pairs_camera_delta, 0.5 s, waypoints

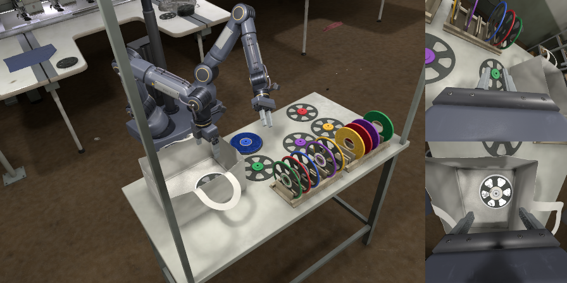R -20 26 1302, 12 76 63, 62 44 -65, 103. L 244 -79 1495, 13 94 -30, -78 -9 -62, 26. Base. Camera 1051, -11 -76 -63

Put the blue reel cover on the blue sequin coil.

R: position x=+0 y=+1 z=+0 rotation rx=+0.0 ry=+0.0 rz=+0.1 | L: position x=+46 y=+83 z=-79 rotation rx=+0.9 ry=+15.8 rz=-30.1 | base forward=+0 left=+0 turn_left=+0.0
